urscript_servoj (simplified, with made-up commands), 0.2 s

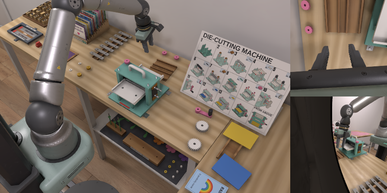R joints -28 49 -33 81 28 50 69, 672 76 128, 14 -4 -99, -97 -20 -13, 42. Torso joints 530. Camera -168 -634 981, 50 45 -74, 63 -78 -5
servoj([-0.4973, 0.8471, -0.5773, 1.4208, 0.4827, 0.8755, 1.1985])
rq_move(159)
set_torso([0.530])

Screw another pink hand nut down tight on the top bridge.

servoj([-0.3906, 0.9294, -0.4538, 1.2739, 0.3918, 0.8459, 0.8143])
